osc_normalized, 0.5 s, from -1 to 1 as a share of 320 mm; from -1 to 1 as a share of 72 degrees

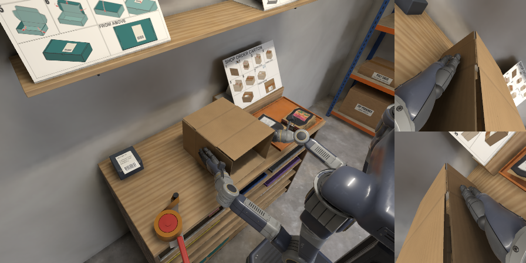R 527 -33 137, 37 93 -10, 89 -38 -26, 31, tips 55 104 74, 27 145 95, 4 155 100, -19 147 94, -40 122 86. L 527 138 135, 36 -93 -11, -89 -38 26, 31, tips 55 -104 74, 27 -144 95, 4 -155 99, -18 -146 96, -40 -123 85. Base. Camera 74 647 932, 55 -45 -70, -63 -78 0

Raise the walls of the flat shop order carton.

[0.024, -0.002, 0.214, 0.003, 0.222, 0.006, 0.43, 0.001, 0.001, -0.002, 0.003, -0.002, 0.003, 0.000, -0.005, 0.005, 0.003, -0.009, 0.012, -0.001, -0.003, 0.002, 0.023, 0.001, 0.216, -0.001, 0.216, -0.002, 0.43, 0.000, 0.000, 0.000, 0.001, 0.002, 0.004, 0.002, 0.009, 0.011, 0.001, 0.003, 0.002, 0.000, 0.000, 0.000, 0.000, 0.000, 0.000]
